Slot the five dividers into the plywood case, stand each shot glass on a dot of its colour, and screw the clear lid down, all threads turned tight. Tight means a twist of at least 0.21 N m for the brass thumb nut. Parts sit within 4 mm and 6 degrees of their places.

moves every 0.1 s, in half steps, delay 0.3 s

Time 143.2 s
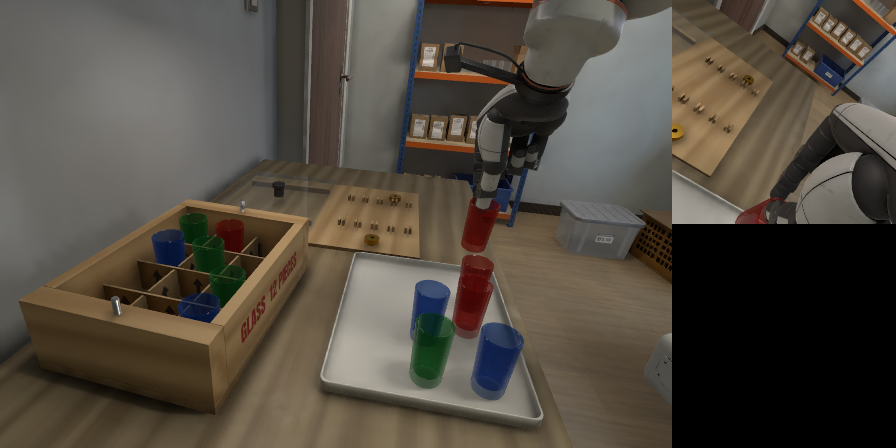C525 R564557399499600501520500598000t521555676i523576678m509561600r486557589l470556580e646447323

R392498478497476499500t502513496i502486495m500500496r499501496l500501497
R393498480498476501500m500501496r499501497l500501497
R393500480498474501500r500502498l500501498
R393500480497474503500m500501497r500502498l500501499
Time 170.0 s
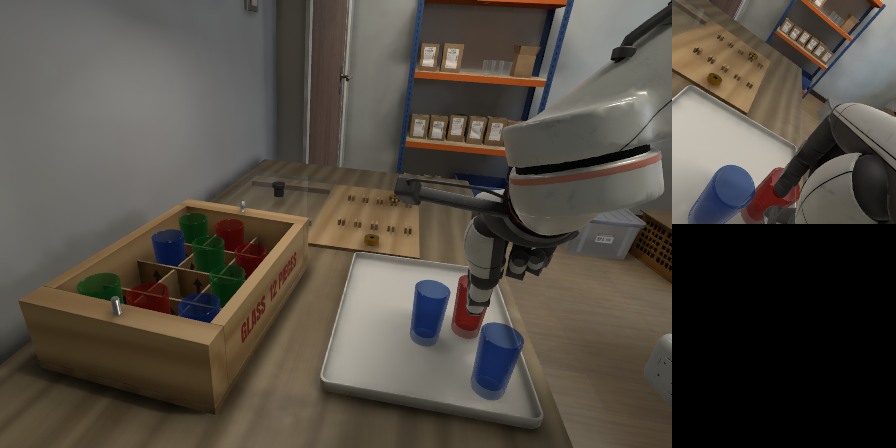C525 R553576360506598517530482594001t521550676i523583678m509562606r486557593l470556584e621450323

Rt500504500i501495500
Rt500504500i501495500
Rt500504500i501495500
Rt500502499i500496498
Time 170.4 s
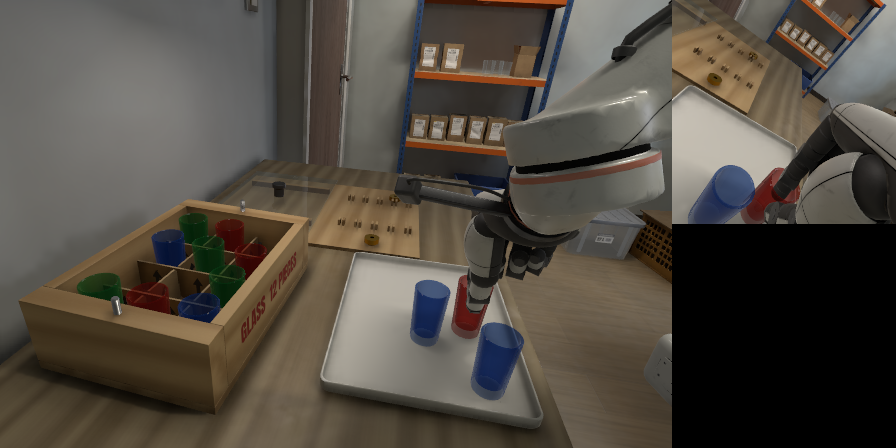C525 R553576360506598517530482594000t521554677i523579678m509562606r486557593l470556584e621450323

Rt501508497i501491496m500500496r500501497l500500498
Rt501514495i502486494m500499495r500500496l500500496
Rt502514495r500500496l501500496
R500494500t502514495i503486495m500500495r500500496l501501496
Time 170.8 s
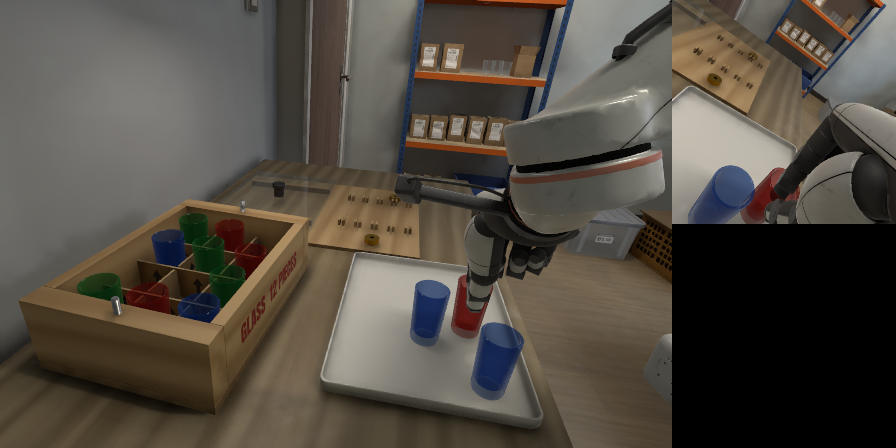C525 R553576360506598517530483594000t521555677i523576679m509562605r486557593l470556584e621450323

R502474499m500500495r500500496l501501496
R502450499r500501496
R503426501m500500496r499501496l500501497
R498408501m500500496r499501496l500501497
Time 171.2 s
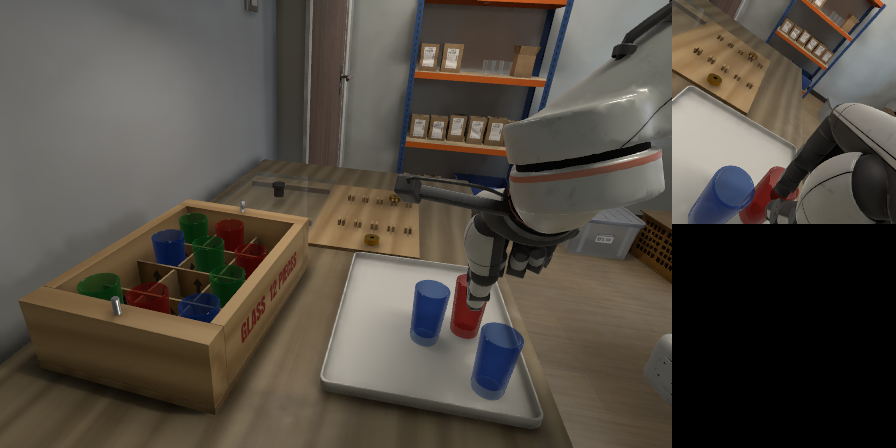C525 R553576360506598517530483594000t521557676i523576678m509561600r486557589l470556580e621450323

R486404501500496500500
R468414502500492500500m500501496r500501497l500501497
R439446503500484500500
R412478505500478500500
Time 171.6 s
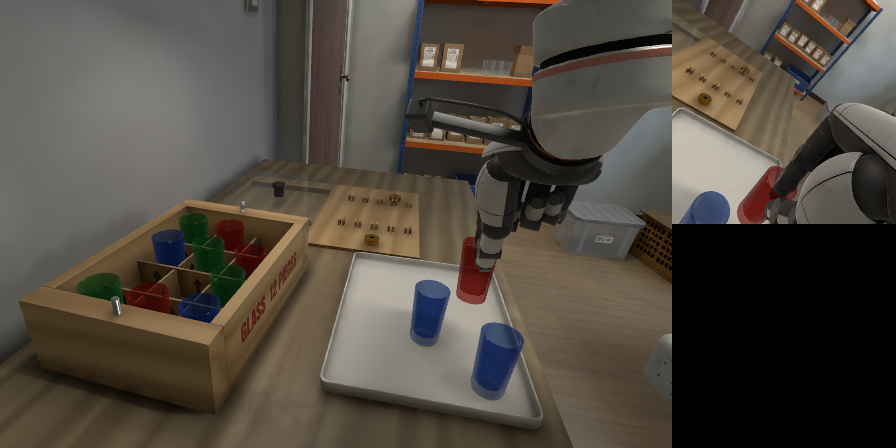C525 R553558360505599516529483594000t521557676i525576678m509561593r486558583l470558575e632448324

R399496506501474502500m500502498r499502499l500501499
R397502506501474502500
R398500504501474504500
R396500504501472504500
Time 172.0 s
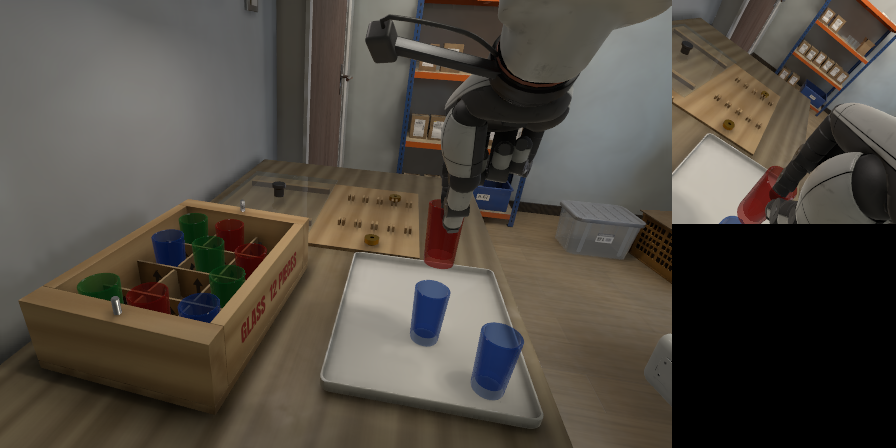C525 R537548360503599516517483597000t521557676i525576678m509563590r486559580l469559573e631448324

R398500504501472504500
R399500506501472504500
R398498504502472506500
R398498504502472506500
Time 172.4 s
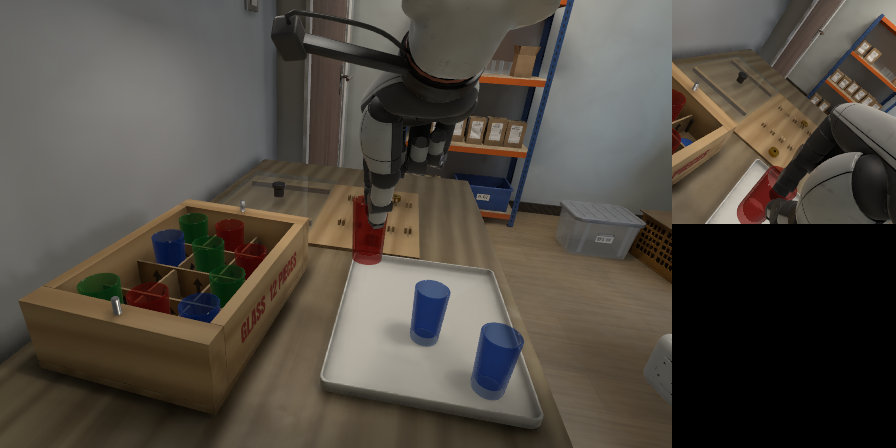C525 R517548361500599517500483599000t521557676i525576678m509564589r485560580l469560572e618451323

R399498506502472506500
R397500506502472506500t503513496r500501499
R398500504502472506500
R398498504504472505500
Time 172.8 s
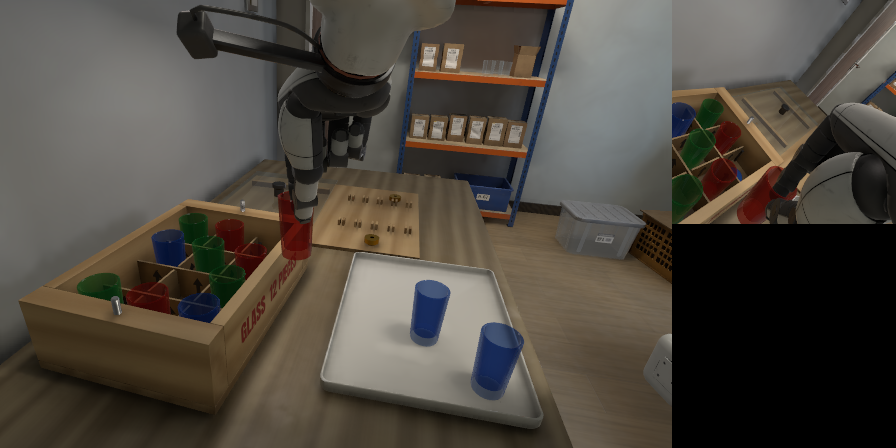C525 R495548362496598517480482596000t521557676i525576678m509564589r485560580l469560572e606455323

R399498506504474505500
R399498506502474506500
R398500504502472506500
R403500504504474505500
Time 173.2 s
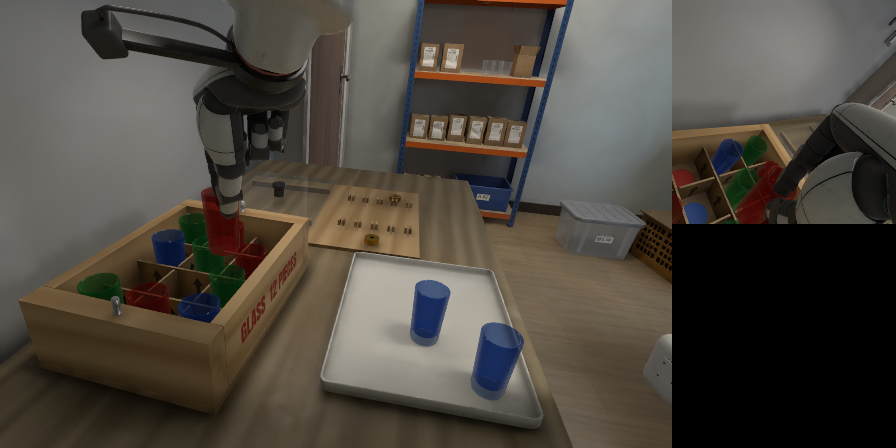C525 R469548363492598518459480589000t522557676i525576678m509564589r486561579l469560572e594461324

R424510504504480505500
R449520503502486506500
R477514503
R494504502
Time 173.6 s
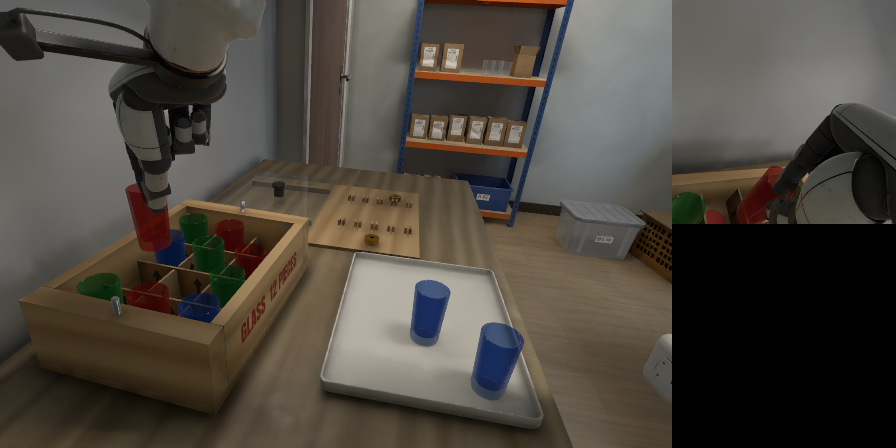C525 R448549364488598518443478579000t522557676i525576678m509564589r486561579l469560572e581471326

hold
R500500500501498502500
hold
hold
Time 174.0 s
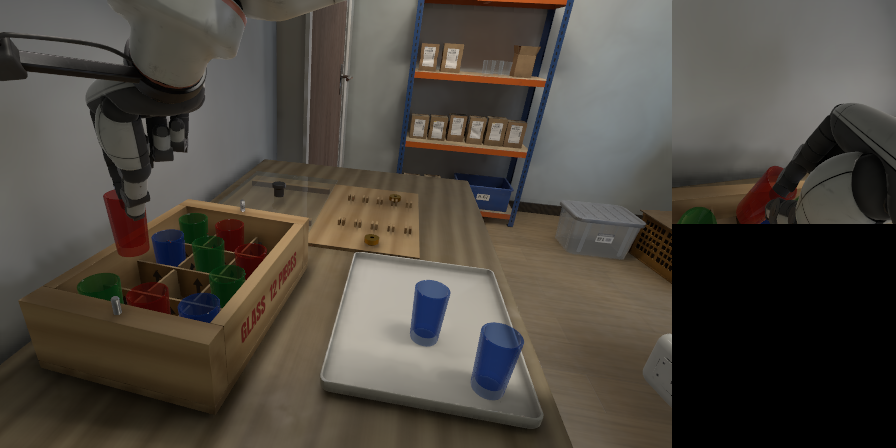C525 R443552364486597518440477577000t522557676i525576678m509564589r486561579l469560572e577475327

R508520503
R510544504499500503500
R508562503
R503568501501500502500
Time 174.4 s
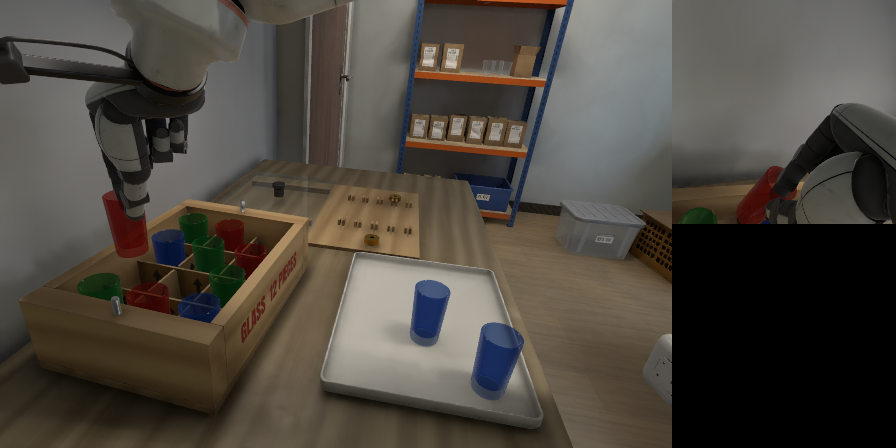C525 R443552364485597518440476576000t522557676i525576678m509564589r486561579l469560572e578475327

R503566501
R502554499
R502538499t504513496i501486495
R502524499
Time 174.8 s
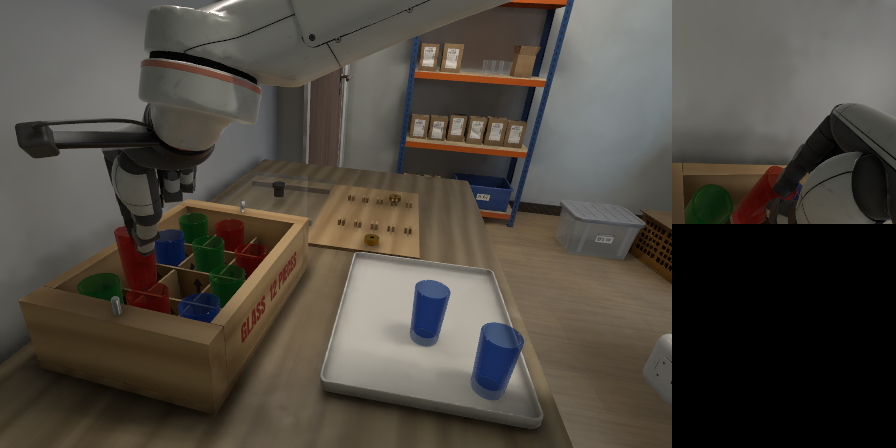C525 R444565365484597518440476576000t522557676i525576678m509564589r486561579l469560572e576476327

R503510501
R503502501
hold
hold
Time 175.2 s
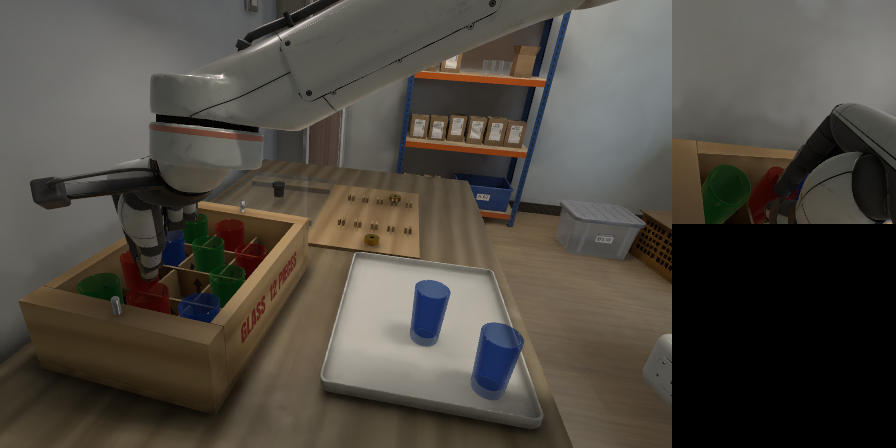C525 R444575365484597518440476576000t522557676i523575678m509564589r486561579l469560572e573479327

Rt502507498i501493498
Rt500499500i500499500
Ri500501500
Rt500498500i500501500
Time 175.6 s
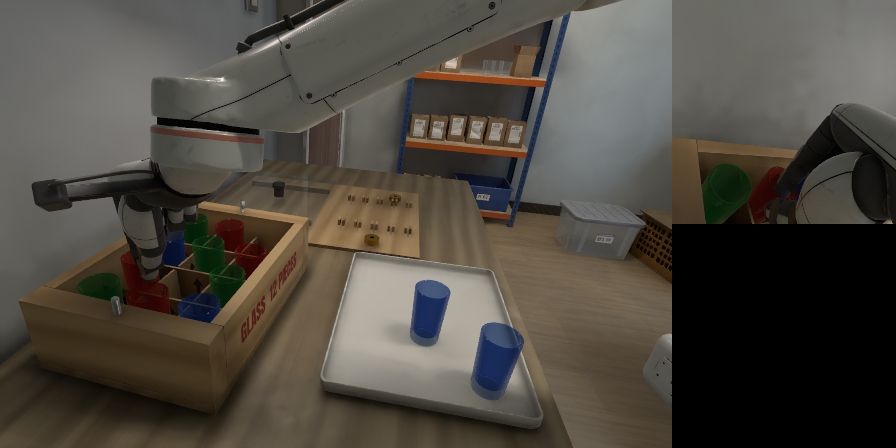C525 R444575365484597518440476576000t522557676i523575678m509564589r486561579l469560572e573479327

Rt501498500i500502500
Rt501498500i500503500
Rt500497500i499504499
Rt500498500
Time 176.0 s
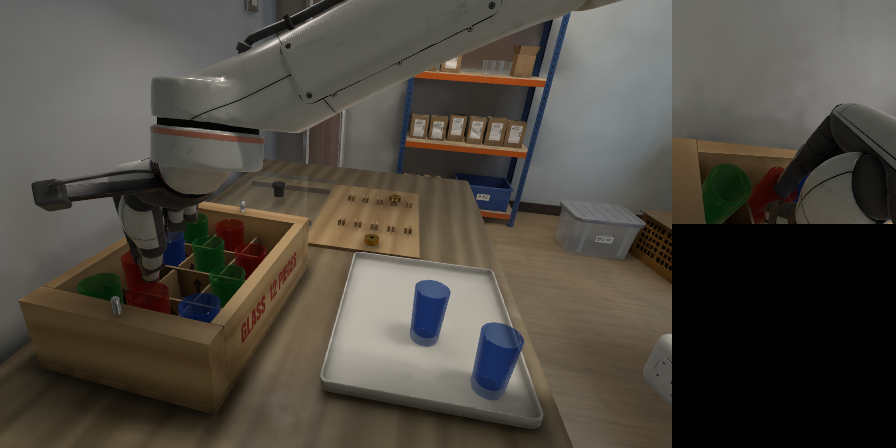C525 R444575365484597518440476576000t521555677i523577679m509564589r486561579l469560572e573479327

Rt500499500
hold
R502484499i500501501m500500503r500499502l500499502
R502458499m500498509r500497509l501497507
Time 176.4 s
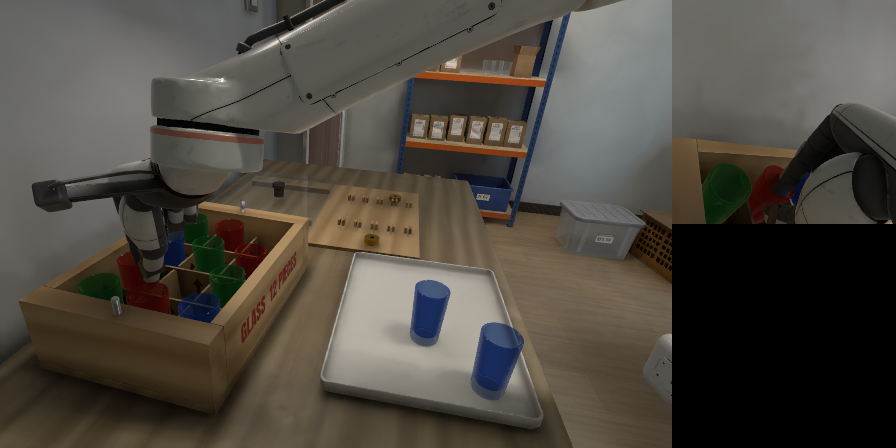C525 R444575365484597518440476576000t522552677i523580677m509564589r486561579l469560572e573480327

R516438496500504500500t499499500i500501500m500499507r501497509
R539430491497508499500m500498509r500499505l502496505
R564444483497514499500t499498500i499501500m500499507r500500503l501498504
R587472476497520499500t500499500m500499507r500500503l501499504
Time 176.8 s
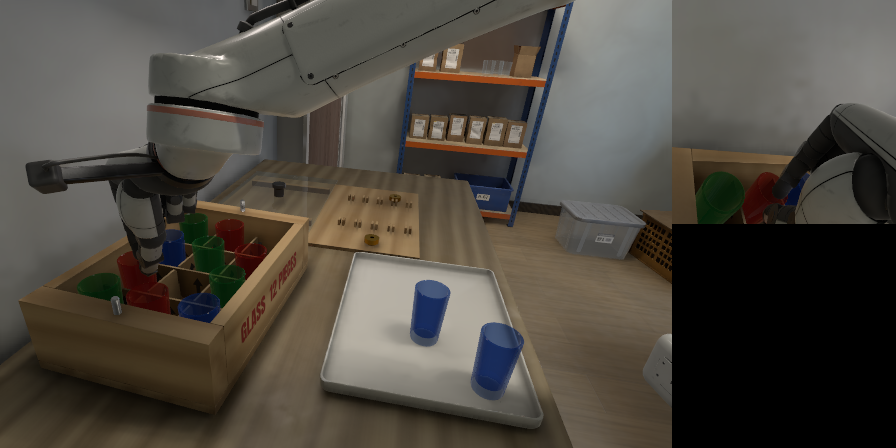C525 R444571365484597518440476576000t522552677i523582678m509564592r486559582l469558575e574478327

R600496471497522497500i500501500m500500503r500499504
R605500471497522497500m500500503r500500503l500500502
R604500474497524497500r500500503l500501502
R603502472496524495500
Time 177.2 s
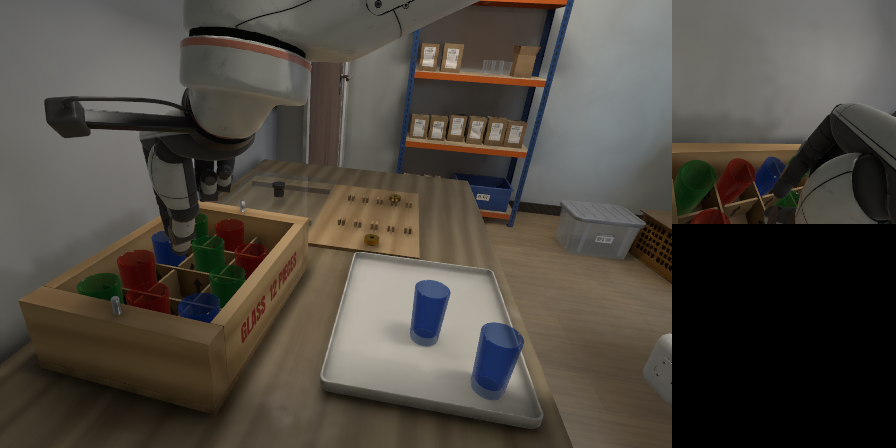C525 R459560360486597518450477583001t521550677i522583678m509562604r486558590l470555582e584468325

R605502471496524495500
R603500472498524494500
R605500471498522494500
R605502471498522494500
